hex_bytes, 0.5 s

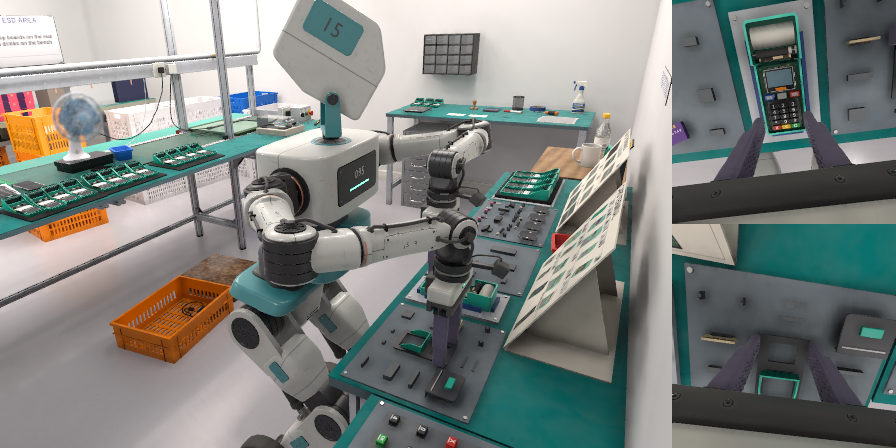R 202 591 758, 0 100 0, -51 0 -86, 68. L 232 538 994, 1 100 1, -51 1 -86, 56. Base. Camera 1361, -1 39 92, 100 3 0

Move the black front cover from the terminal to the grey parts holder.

8008048028008008006067FC80D9478008008008FE800800800
